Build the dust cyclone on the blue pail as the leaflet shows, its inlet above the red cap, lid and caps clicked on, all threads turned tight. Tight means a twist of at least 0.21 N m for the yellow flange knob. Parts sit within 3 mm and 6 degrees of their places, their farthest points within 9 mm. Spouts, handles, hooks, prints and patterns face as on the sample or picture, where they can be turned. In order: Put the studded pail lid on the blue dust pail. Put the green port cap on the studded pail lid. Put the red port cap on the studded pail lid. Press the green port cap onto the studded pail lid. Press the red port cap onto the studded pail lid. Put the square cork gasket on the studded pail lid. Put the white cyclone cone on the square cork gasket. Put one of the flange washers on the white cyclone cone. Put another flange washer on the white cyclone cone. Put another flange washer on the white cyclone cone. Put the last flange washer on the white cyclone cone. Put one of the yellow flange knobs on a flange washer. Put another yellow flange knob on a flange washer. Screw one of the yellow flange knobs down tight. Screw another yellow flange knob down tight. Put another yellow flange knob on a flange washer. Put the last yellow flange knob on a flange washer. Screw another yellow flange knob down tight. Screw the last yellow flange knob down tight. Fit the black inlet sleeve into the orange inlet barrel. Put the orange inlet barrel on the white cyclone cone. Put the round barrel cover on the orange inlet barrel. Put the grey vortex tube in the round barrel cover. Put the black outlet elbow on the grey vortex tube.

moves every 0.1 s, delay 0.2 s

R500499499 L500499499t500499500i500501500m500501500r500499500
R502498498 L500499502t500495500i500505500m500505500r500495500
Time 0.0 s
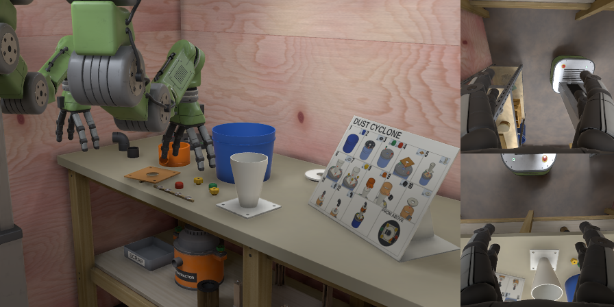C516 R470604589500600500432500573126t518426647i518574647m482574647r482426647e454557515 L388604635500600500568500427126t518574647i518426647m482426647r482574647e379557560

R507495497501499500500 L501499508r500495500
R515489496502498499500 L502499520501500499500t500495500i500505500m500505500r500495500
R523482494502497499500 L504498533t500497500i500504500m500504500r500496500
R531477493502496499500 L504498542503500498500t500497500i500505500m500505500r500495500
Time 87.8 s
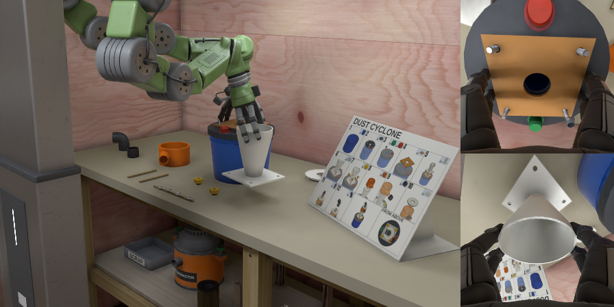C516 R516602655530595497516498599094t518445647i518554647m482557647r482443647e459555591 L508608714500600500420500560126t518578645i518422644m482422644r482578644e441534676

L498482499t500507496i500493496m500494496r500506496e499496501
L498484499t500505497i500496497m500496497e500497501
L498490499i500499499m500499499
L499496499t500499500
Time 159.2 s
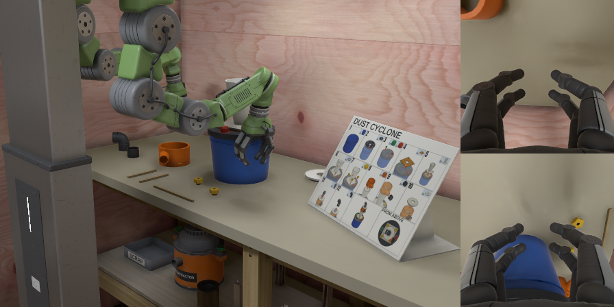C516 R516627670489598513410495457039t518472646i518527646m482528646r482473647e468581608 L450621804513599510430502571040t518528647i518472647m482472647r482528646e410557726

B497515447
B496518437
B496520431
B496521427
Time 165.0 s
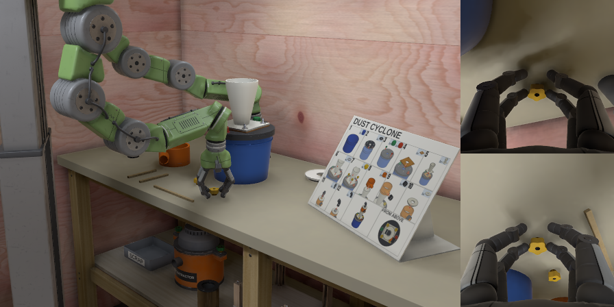C516 R486651660498598518401500486029t518478646i518524647m482522647r482478647e430591598 L528651757516599506465500594027t518521647i518478646m482478647r482522647e454566716

Rt500517493i500473489m500472488r500527488 Lt500486494i500521491m500524490r500477490
Rt500518492i500472488m500469486r500530486 L499499499t500490496i500515494m500521492r500479492
Rt500509496i500487494m500473489r500526489 Lt500498499i500504499m500518493r500482493
Rt500489505i500515507m500499501r500501501 Lt500511505i500486507m500502501r500498501
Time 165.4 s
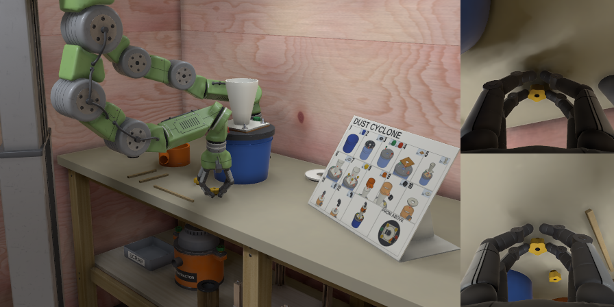C516 R487651660498598518401500486000t518492641i518504639m482520646r482480646e430591598 L528652757516599506465500594000t518508642i518495639m482480646r482520646e454566716

Rt500488505i500516507r500502501
Rt500490504i500514506 Li500488505
R499497499m500497500 L498496499m500504500r500496500
R499496499t500499501m500496500r500504500 L498494499i500497501r500495500
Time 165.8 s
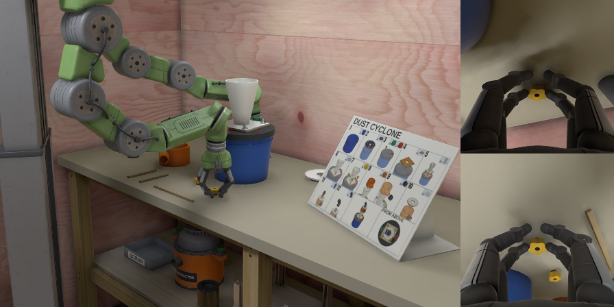C516 R487651660498598518401500486017t518483646i518515645m482522647r482478647e430591598 L528651757516599506465499594017t518517646i518484646m482478647r482522647e454566716

Rm500495499r500505499 Lm500505499
R499498499 Lr500494499
Rm500494498r500506498 Lm500506498
Lr500494498
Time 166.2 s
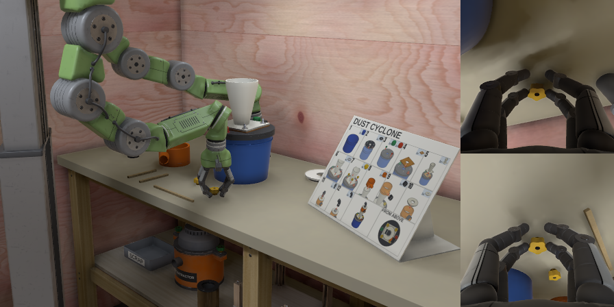C516 R487650660498598518401500486022t518481647i518519646m482522648r482478648e430591598 L528650757516599506465499594022t518519647i518481647m482478648r482522648e453567716

Rm500493498r500506498 Lm500507498r500493498
R500495499r500507498 L499495499m500507498r500493497
R500488500m500493497 L498489500500501500500r500492497
R503477503m500492497r500508497 L498479503499505501500m500508498
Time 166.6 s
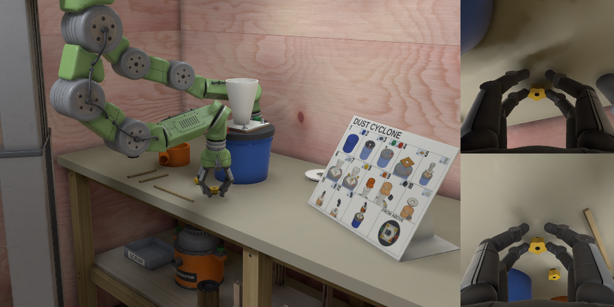C516 R487649660498598518401500486022t518481647i518519646m482521648r482479648e430591598 L528650757516599506465499594022t518519647i518481647m482479647r482521648e453567716

R507465508 L496470506498509502500m500508497r500492497
R511458512m500492497 L494461508497516502500m500509497
R514456514m500491497r500509497 L490455509496523503500r500491497
R513463513 L487451506496529503500m500510497
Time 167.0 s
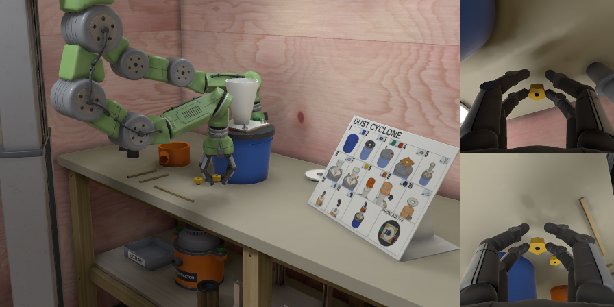C516 R490636663498598518401500486022t518481647i518519646m482521647r482479647e434586602 L526638760514599502479501598022t518519647i518481647m482479647r482521647e453562718

R511474511m500490497 L485451500496532502500
R507488507r500510497 L482455493496534501500r500490497
R503501503 L480457488497535500500m500511497
R500506500m500489497 L479462481498536499500r500489497
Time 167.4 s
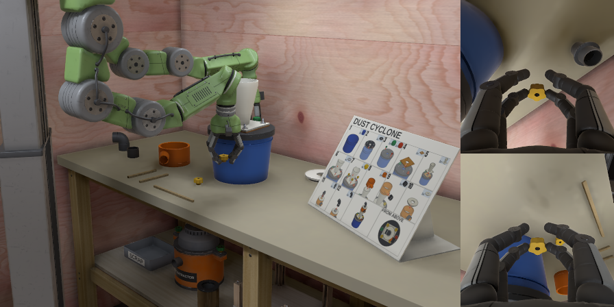C516 R495625668498598518401500486022t518481647i518519646m482521647r482479647e439580606 L522620761511599492518506598022t518519647i518481647m482479647r482521647e452556721

Rr500511497 L479465476498536497500m500511496
L479470470499535497500m500512496r500489496
Rm500488497r500511496 L479475465499534496500r500488496
Rr500512496 L481482464500529496500
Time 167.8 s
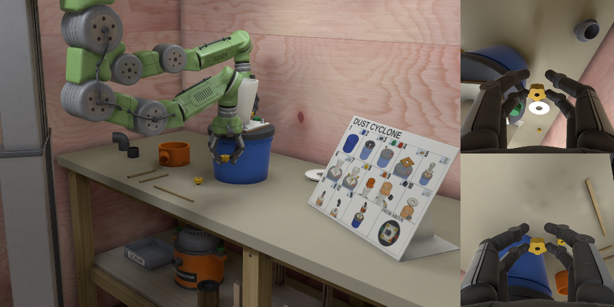C516 R495626669497598518401500486022t518481647i518519646m482521647r482479647e440580607 L513604753508599485565506576022t518519647i518481647m482479647r482521647e446553718

L485489467500523497500m500512496
Rm500487496r500512496 L490494474500516498500m500513496r500487496
Rr500513496 L494498483500510499500
L496500490
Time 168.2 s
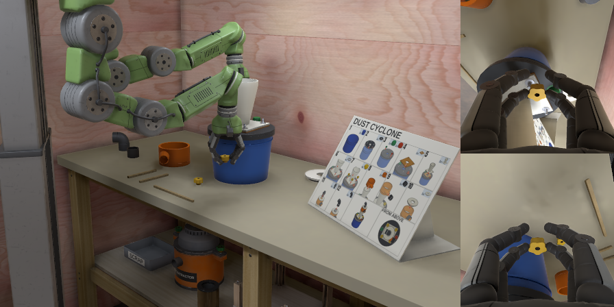C516 R495626669498598518401500486022t518481647i518519646m482521647r482479647e440580607 L505597738508598483590500543022t518519647i518481647m482479647r482521647e437555708

Rm500486496 Lr500486496
L499500498499500500500m500514495
Rm500485495r500514496 Lr500486495
Lr500485495
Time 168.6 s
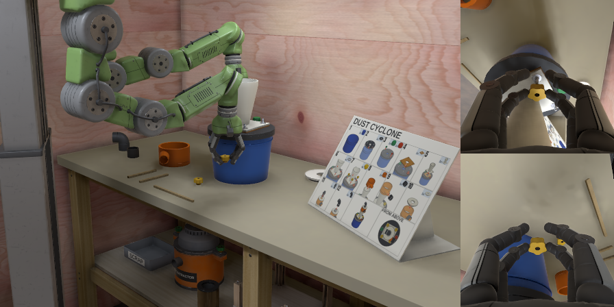C516 R495626669498598518401500486022t518481647i518519646m482521647r482479647e440580607 L505598736507598483592500539022t518519647i518481647m482479647r482521647e436555707

hold
Rr500515495 Lm500515495
Rm500485495 L499499498r500484495
hold
Rm500484494r500516494
Lm500516494r500483494
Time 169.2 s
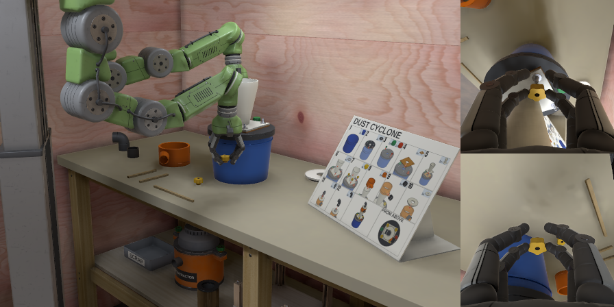C516 R495626669498598518401500486022t518481647i518519646m482521647r482479647e440580607 L505598736507598482592500539022t518519647i518481647m482479647r482521647e436555707

hold
Rm500483494r500517494 L499500499501500500500
L498500499503500500500
L498501499504500500500m500517494r500482494
L498502499503500500500
Rm500483493r500518494 L498503499
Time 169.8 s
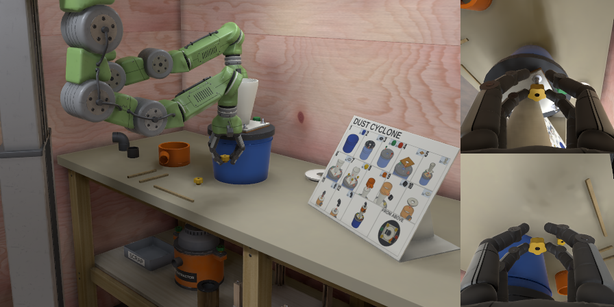C516 R495626669498598518401500486022t518481647i518519646m482520647r482479647e440580607 L504598736507599485592499539022t518519647i518481647m482480647r482521647e436556707

Rm500482493 L499503499r500481493
L499504499m500518494
Rr500519493 L499504499
Rm500482493 L499504499
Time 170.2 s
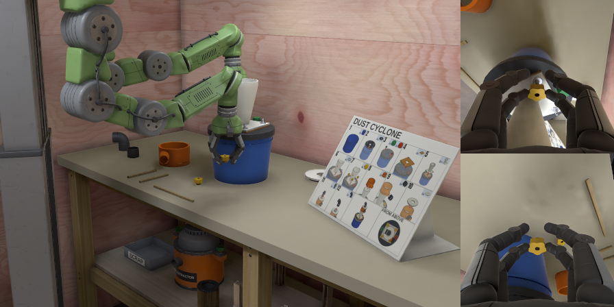C516 R495626669498598518401500486022t518481647i518519646m482520647r482479647e440580607 L504600736507599487592499539022t518519647i518481647m482480647r482521647e435558706

L499504499r500480493
L499504498
Rm500481493r500520493 Lm500519493
hold
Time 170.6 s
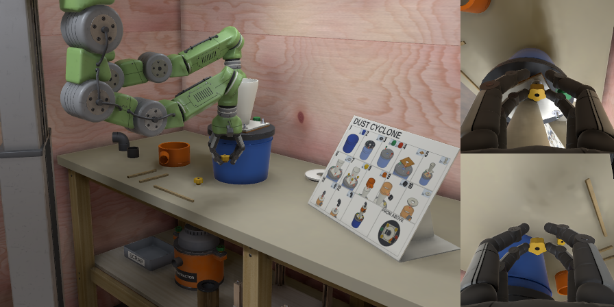C516 R495626669498598518401500486022t518481647i518519646m482520647r482479647e440580607 L504602736507599487592499539022t518519647i518481647m482480647r482521647e435559706

Lr500480492
Lm500519493r500479492
R500498499r500521492 Lm500520493
R500492499m500480493
R501484499499499500500
R504473499497496500500r500522492
R508463501496494499500 Lr500478492
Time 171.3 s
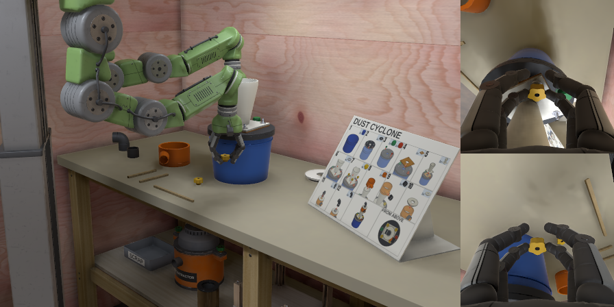C516 R495624669498598517401500486022t518481647i518519646m482520647r482479647e441579608 L504602736507599487592498539022t518519647i518481647m482480647r482520647e435559706

R512456507496491499500m500479492 Lm500521493
R516457515496488500500r500522491
R520463525499488501500
R522471532502490501500 Lm500521492r500477491
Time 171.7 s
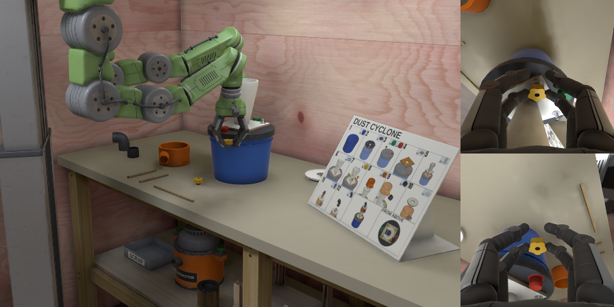C516 R500608671497599512403500475022t518481647i518519646m482521647r482480647e448566616 L504602736507599487592498539022t518519647i518481647m482480647r482521647e435559706

R521482534504494501500
R518491530505497501500m500478491r500523491 Lm500522492
R513497520505499500500 Lr500477491
R508499511
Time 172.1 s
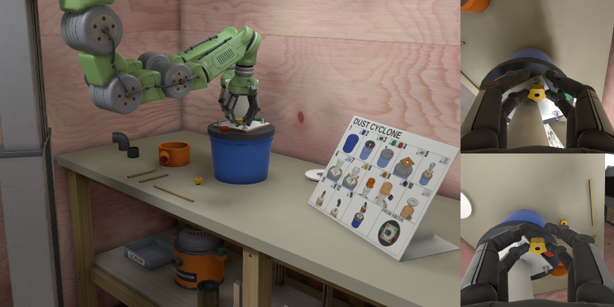C516 R508598683494599512407498463022t518481647i518519646m482521647r482480647e458557625 L504602736507599487592498539022t518519647i518481647m482480647r482520647e435559706

R504500504m500477491
Lr500476491
R499500498 Lm500523491
R499500498501500500500 Lr500476490
